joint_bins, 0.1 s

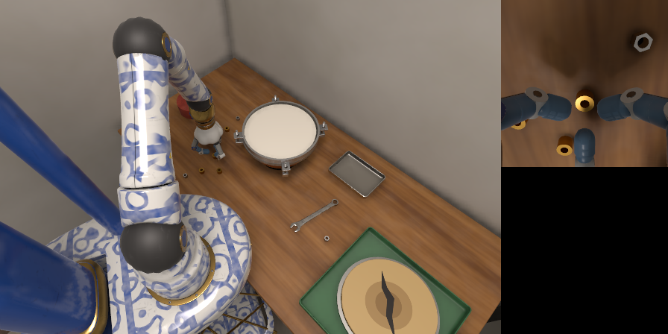R joints -72 49 -5 107 11 25 71, 222 408 789, -1 -1 -100, 98 -21 -1, 25, tips 0 -21 133, 18 10 133, -17 10 132. Torso joints 567. Base. Camera 191 -252 1642, 13 54 -83, 94 -33 -7

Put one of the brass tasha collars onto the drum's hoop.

128 131 129 127 128 126 128 29 128 130 128 126 126 128 130 127 128 128 128 128 128
